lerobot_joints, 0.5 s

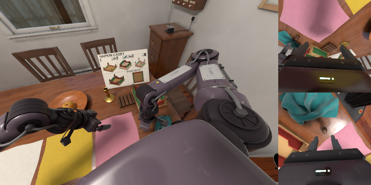R joints 82 56 -106 142 -80 -20 140, 253 -180 102, 0 0 -100, -58 81 0, 44. L joints 75 44 -79 127 -72 -14 100, 389 30 184, 17 -39 -91, 92 39 0, 110. Torso joints 717. Base. Head -33 52. Camera 118 -40 671, 51 -34 -79, -54 -84 0
{"right_j1.pos": 82.0, "right_j2.pos": 55.6, "right_j3.pos": -105.6, "right_j4.pos": 142.5, "right_j5.pos": -79.8, "right_j6.pos": -20.5, "right_j7.pos": 140.3, "right_grip.pos": 40, "left_j1.pos": 74.6, "left_j2.pos": 44.2, "left_j3.pos": -78.8, "left_j4.pos": 126.7, "left_j5.pos": -72.0, "left_j6.pos": -14.3, "left_j7.pos": 99.9, "left_grip.pos": 100, "t1.pos": 717.4, "forward.pos": 0.0, "left.pos": 0.0, "turn_left.pos": 0.0, "pan.pos": -33.0, "tilt.pos": 52.0}

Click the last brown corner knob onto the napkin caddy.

{"right_j1.pos": 78.6, "right_j2.pos": 53.5, "right_j3.pos": -112.8, "right_j4.pos": 136.2, "right_j5.pos": -71.7, "right_j6.pos": -27.6, "right_j7.pos": 134.7, "right_grip.pos": 40, "left_j1.pos": 74.6, "left_j2.pos": 44.3, "left_j3.pos": -78.8, "left_j4.pos": 126.8, "left_j5.pos": -72.0, "left_j6.pos": -14.3, "left_j7.pos": 99.9, "left_grip.pos": 100, "t1.pos": 717.6, "forward.pos": 0.1, "left.pos": 0.0, "turn_left.pos": 0.0, "pan.pos": -33.0, "tilt.pos": 52.0}
